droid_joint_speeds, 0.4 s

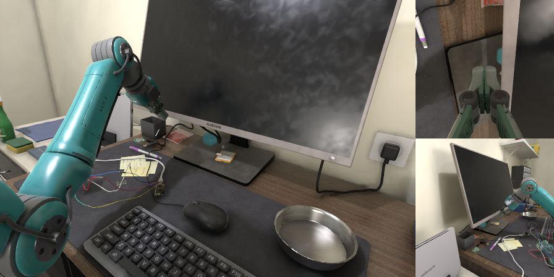R joints -30 24 105 -18 -92 -69, 929 282 157, 64 2 -77, 77 3 64, 0. Camera 437 -256 387, 74 54 -39, 60 -80 3

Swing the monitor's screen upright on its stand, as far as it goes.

[0.06, 0.10, -0.24, 0.04, 0.15, -0.01, 1.00]
